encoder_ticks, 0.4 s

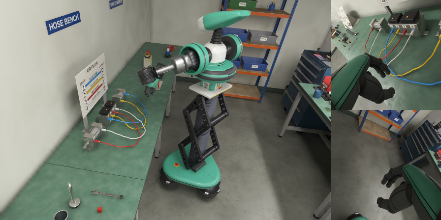R joints 58 56 -85 123 47 -115 153, 336 -263 171, -1 0 -100, 4 -100 0, 32, tips 15 23 125, 24 70 125, 6 70 125, -10 40 66, -21 39 60. L joints 55 63 -82 127 51 -115 160, 307 294 174, 0 -1 -100, 12 -99 1, 32, tips 15 -23 125, 24 -70 125, 6 -70 125, -10 -40 66, -21 -39 59. Torso joints 401. Base. Camera -775 1231 992, 58 -60 -56, -69 -72 6
2712,2689,1080,3444,2588,738,3790,32,15,23,125,24,70,125,6,70,125,-10,40,66,-21,39,60,2668,2768,1119,3489,2623,738,3866,32,15,-23,125,24,-70,125,6,-70,125,-10,-40,66,-21,-39,59,401,0,0,2048

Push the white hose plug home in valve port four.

done
